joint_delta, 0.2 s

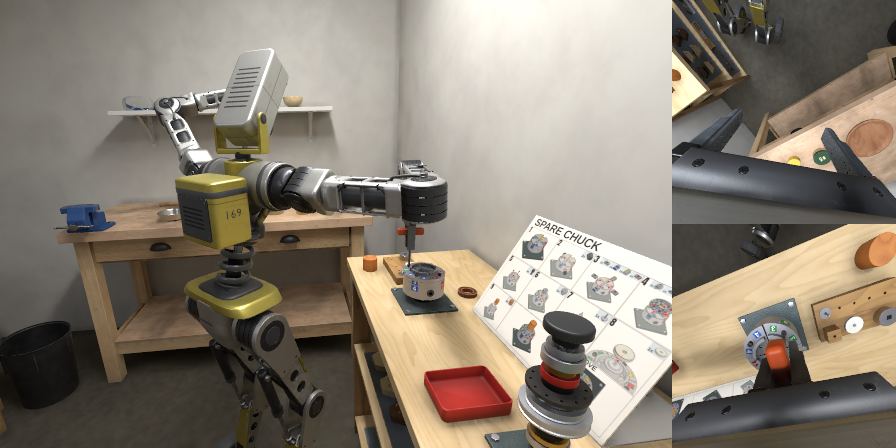R joints 43 92 -38 127 92 -92 87, 311 -370 165, 2 -2 -100, 77 63 0, 15. L joints -3 131 29 102 136 -100 29, 331 316 410, 0 0 -100, 0 100 0, 110. Torso joints 437. Base. Camera -552 -799 509, 74 60 -28, 62 -78 -3

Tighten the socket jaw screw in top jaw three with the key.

R494491505495494489801485 L499501501499501500500500 B500500500
